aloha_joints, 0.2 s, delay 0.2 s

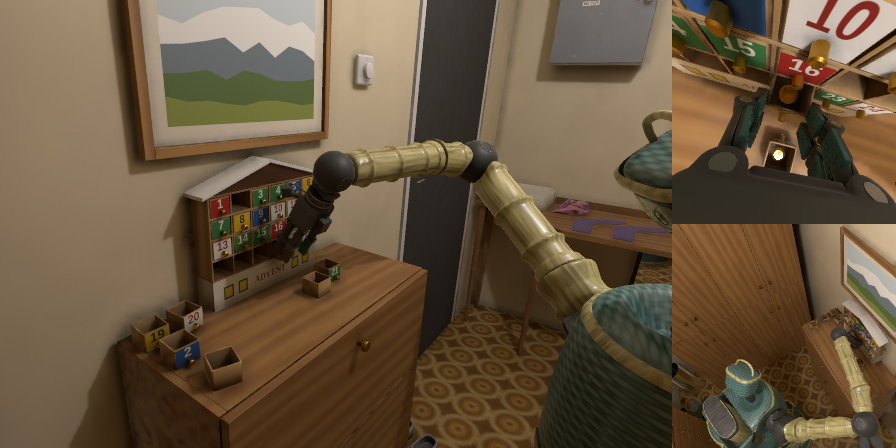R joints 135 42 67 108 -87 -82 79, 753 -187 106, 49 -15 -86, -30 -95 0, 49. Torso joints 385. Camera 368 634 468, 30 -90 -32, -94 -33 3
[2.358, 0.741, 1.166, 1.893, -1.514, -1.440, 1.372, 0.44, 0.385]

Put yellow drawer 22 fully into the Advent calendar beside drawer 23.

[2.351, 0.737, 1.165, 1.860, -1.497, -1.436, 1.335, 0.33, 0.385]
